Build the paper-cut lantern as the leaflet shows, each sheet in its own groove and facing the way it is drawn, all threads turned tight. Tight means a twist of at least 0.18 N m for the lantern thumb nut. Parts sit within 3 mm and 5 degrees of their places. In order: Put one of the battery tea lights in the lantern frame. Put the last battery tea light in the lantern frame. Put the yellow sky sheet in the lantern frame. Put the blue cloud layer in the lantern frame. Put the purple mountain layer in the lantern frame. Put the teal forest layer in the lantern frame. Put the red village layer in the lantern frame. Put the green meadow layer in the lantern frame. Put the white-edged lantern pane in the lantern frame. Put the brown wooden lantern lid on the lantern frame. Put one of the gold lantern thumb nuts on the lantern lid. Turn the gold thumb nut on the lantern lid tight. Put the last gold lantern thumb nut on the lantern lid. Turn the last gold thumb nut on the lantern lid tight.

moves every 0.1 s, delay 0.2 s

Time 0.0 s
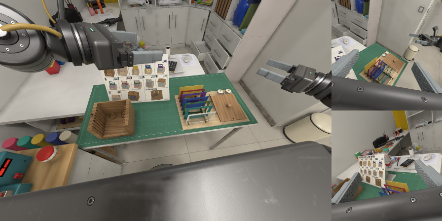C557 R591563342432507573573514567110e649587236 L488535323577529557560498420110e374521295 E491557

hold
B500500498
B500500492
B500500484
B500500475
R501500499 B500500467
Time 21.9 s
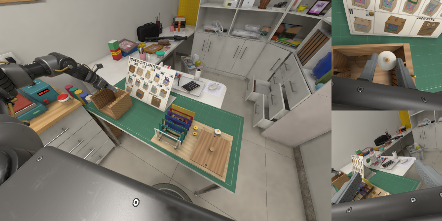C550 R631565286473507596596514526110e634589165 L413620402549580534568489428037e367548317 E518549

L507551502
L506549502
L506544502
L505536502
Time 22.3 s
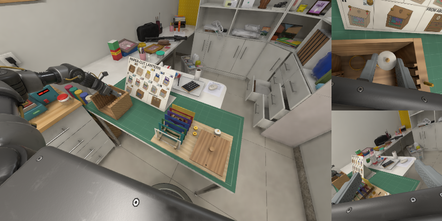C550 R631565286473508596596514526110e634589165 L416635402549580534568489428037e370553320 E518549

L504530502
L502521502
L501511501
L500504500500499500500
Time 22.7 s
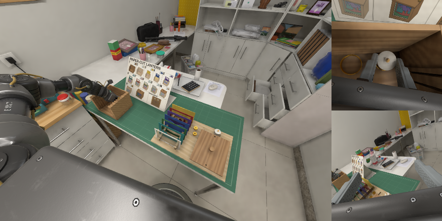C550 R631565286473508596596514526110e634589165 L417649403549580534568489428037e374560324 E518549

hold
hold
L500504500e502499501
L500508500e503502502
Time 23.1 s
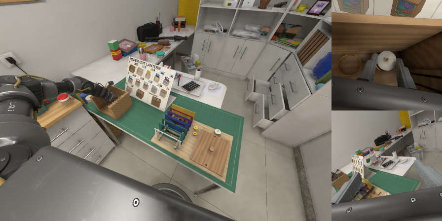C550 R631565286473507596596514526110e634589165 L418651403549580535569489428037e375562324 E518549

L500508500e503502501
Le501502500
hold
hold
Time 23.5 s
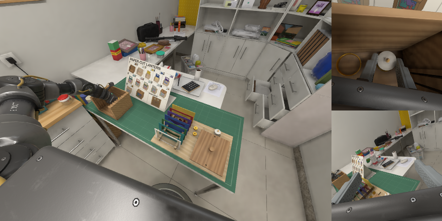C550 R631565286473507596596514526110e634589165 L417653403549580535569489428037e375563325 E518549

hold
L501500500500500500510
L501500500500500500508
hold
hold
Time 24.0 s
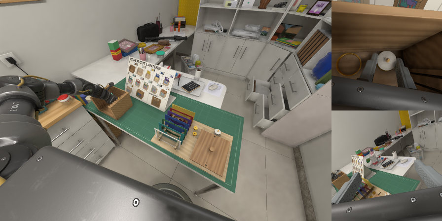C550 R631565286473507596596514526110e634589165 L417653403548580535569490428037e375563325 E518549

hold
L499500500
hold
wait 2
L499486499
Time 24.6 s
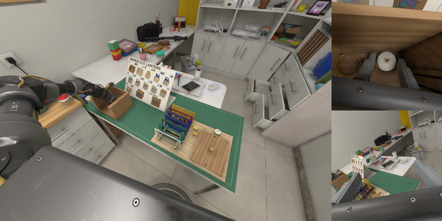C550 R631565286473507596596514526110e634589165 L418653403548580535569489428045e375563325 E518549

L498470498
L495452498
L493444496
L492438495
L494438494500501500500
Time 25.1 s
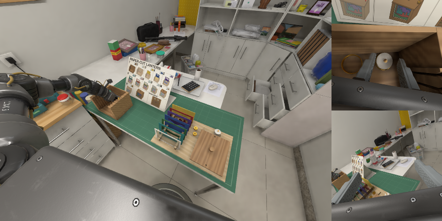C550 R631565286473508596596514526110e634589165 L417647403548580535569490428045e372558322 E518549

L505443491500503500500
L520452486500506500500
L539470482500509500500e501485500
L552488480500511501500
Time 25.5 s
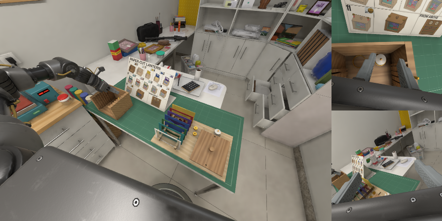C550 R631565286473507596596514526110e634589165 L415622401549580535569490428045e367550317 E518549

L561501478500513500500
L562504478501513500500
L561505478501513500500
L561503478501513500500
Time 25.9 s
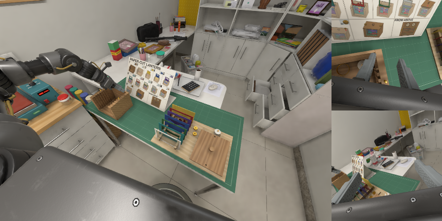C550 R631565286473507596596514526110e634589165 L432614394552580529559491419045e368546318 E518549

L561503477501513500500
L561504477501513500500e526498523
L561504478501512500500e528497524
L561504477501512499500e531497524
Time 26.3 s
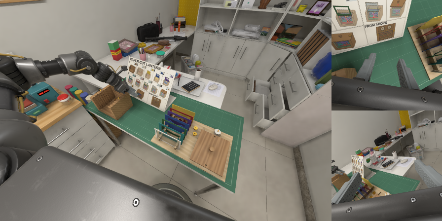C550 R631565286473507596596514526110e634589165 L455616385556580521544492411045e375546325 E518549

L560504477501512500500
L560504477501513500500
L560503478501513500500
L560504478501513500500
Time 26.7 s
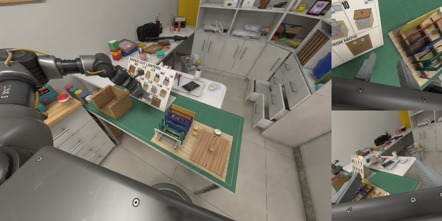C550 R631565286473508596596514526110e634589165 L478618377559580513530494405045e387545335 E518549

L560503478501512500500
L559504478501512500500e548500520
L560504477501512499500e553501517
L560504477501513499500
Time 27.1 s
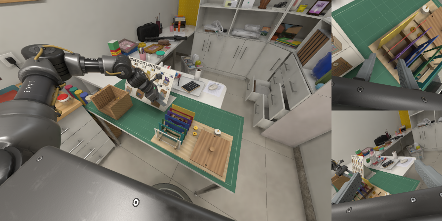C550 R631565286473508596596514526110e634589165 L500619368560580504514495401045e403546343 E518549

L559505477501512500500
L560503478501513500500
L560505478501512500500
L559508478501513500500
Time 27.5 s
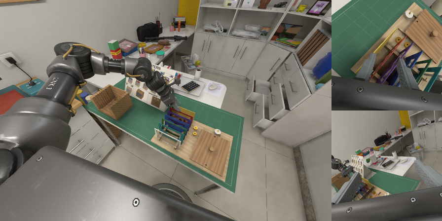C550 R631565286473508596596514526110e634589165 L523621360560580495497496400045e423546349 E518549

L559512477502513500500
L557516478502512500500
L555521479502512500500
L553525480501512500500
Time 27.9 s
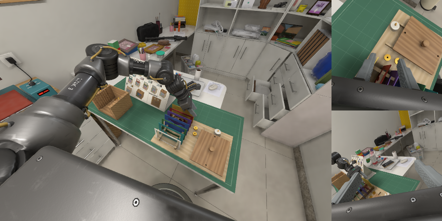C550 R631565286473508596596514526110e634589165 L545624352558580486481497402045e446549351 E518549

L552529480501513500500
L551531481501513500500
L549534481502513500500
L544534483502511500500
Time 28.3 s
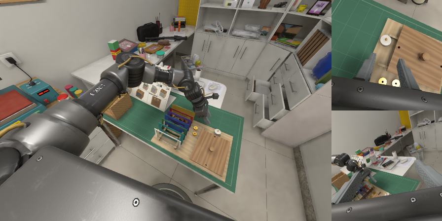C550 R631565286473508596596514526110e634589165 L566633344555581478465498406045e469555346 E518549

L529524489501507499500
hold
hold
hold
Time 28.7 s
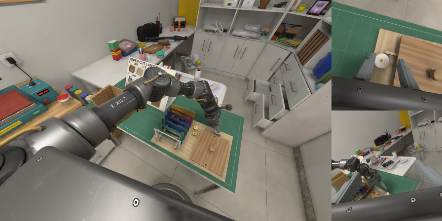C550 R631565286473508596596515526110e634589165 L582645337551581471451500413045e490563335 E518549

hold
L501500500
L501502500500500500503
L500510501
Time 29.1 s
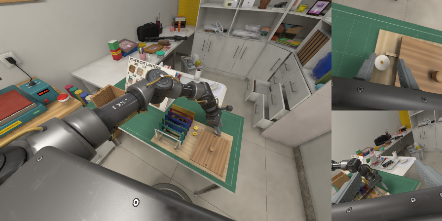C550 R631565286473508596596514526110e634589165 L582645338552581471451500413045e491564335 E518549

L500519502
L501526503
L501527504501500501500
L501518502
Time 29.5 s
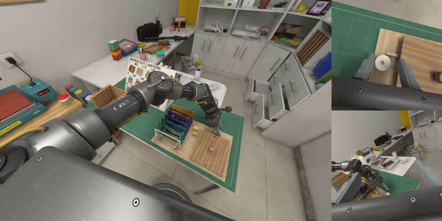C550 R631565286473507596596514526110e634589165 L583648338552581471451500413048e492566334 E518549

L500508501
hold
hold
hold
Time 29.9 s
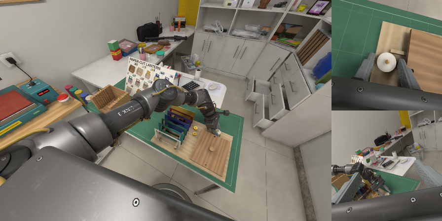C550 R631565286473507596596515526110e634589165 L583655339551581472451500413048e495571330 E518549

L500500500500500500483
hold
hold
hold
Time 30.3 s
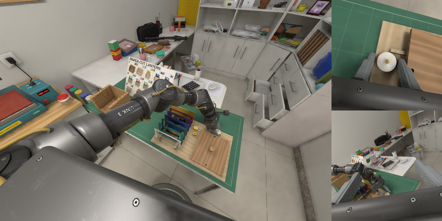C550 R631565286473507596596514526110e634589165 L583656339551581472451500413048e495571330 E518549

hold
hold
L500499500500500500492
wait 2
L499482500500500499500
L497463501
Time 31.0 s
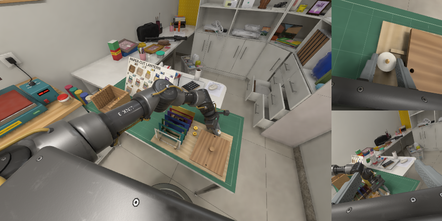C550 R631565286473507596596514526110e634589165 L583655339551581472451500413037e495571330 E518549

L489450506500496499500
L478451509499493500500
L465457514500488500500
L456463518500485500500
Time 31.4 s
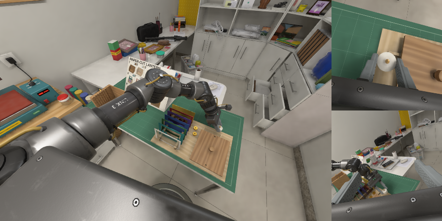C550 R631565286473507596596515526110e634589165 L581643340552581474454501411037e490564335 E518549

L450466521500482501500e439473526
L448468521500481501500
L447471522501481501500
L445476522501482501500
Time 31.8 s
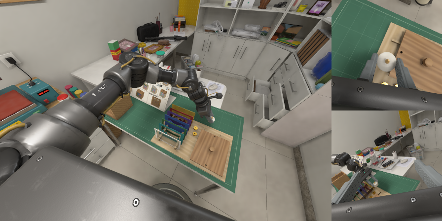C550 R631565286473507596596514526110e634589165 L567630346556581483469501405037e469553346 E518549

L443481523501482501500
L442486524501482500500
L442492524501482500500
L441495525500481501500e446493497
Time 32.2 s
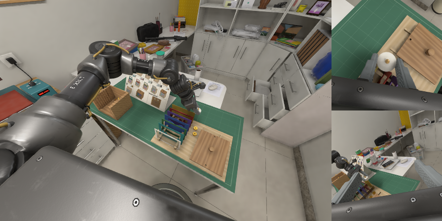C550 R631565286473507596596514526110e634589165 L544620355557582500496503400037e447546350 E518549

L440498524500481501500e448494494
L439499524501482501500e450496492
L439499524501482501500e449497489
L440499524501482501500e451499487
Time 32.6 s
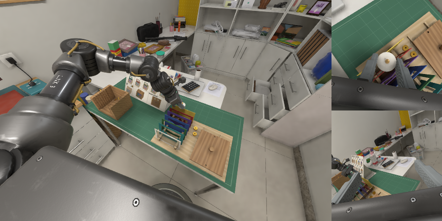C550 R631565286473507596596514526110e634589165 L522618364555582515521503402037e426544350 E518549

L440500524501482501500e454498485
L439498524501482501500
L439498524501481501500
L438498523501481501500
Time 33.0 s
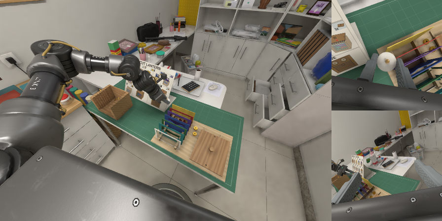C550 R631565286473507596596514526110e634589165 L499618373550582528542505410037e408543345 E518549

L438499524501481501500
L438499524501482501500
L438499524501482501500e466500478
L438499523501481501500e469499478
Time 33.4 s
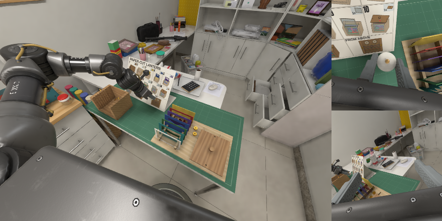C550 R631565286473507596596514526110e634589165 L476617382541582540563506423037e392543338 E518549

L438498523501481500500e472501479
L439498523501481501500e476501480
L438499523501482501500e477502480
L438499522501482501500e480503482
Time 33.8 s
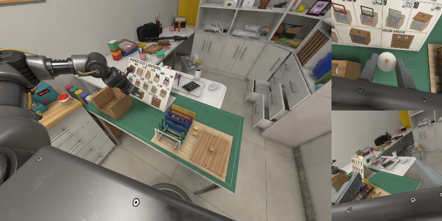C550 R631565286473507596596514526110e634589165 L456617390531582548578507437037e380544330 E518549

L438498523502481501500e482503483
L439499522502481501500e486503486
L441499521501481501500e490502490
L445500519501484501500e491501490
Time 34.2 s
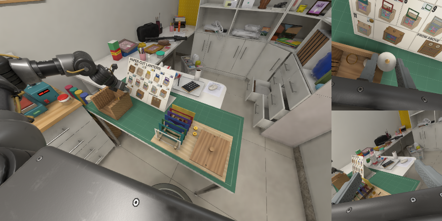C550 R631565286473507596596514526110e634589165 L430616399516581556591509460037e372545323 E518549

L446507519501489501500
L449513518501494500500
L464512512
L482506506
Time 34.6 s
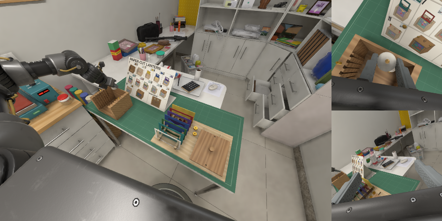C550 R631565286473507596596515526110e634589165 L409617407505581559597510478037e368546319 E518549

hold
L501499499500500501500
hold
L501500500
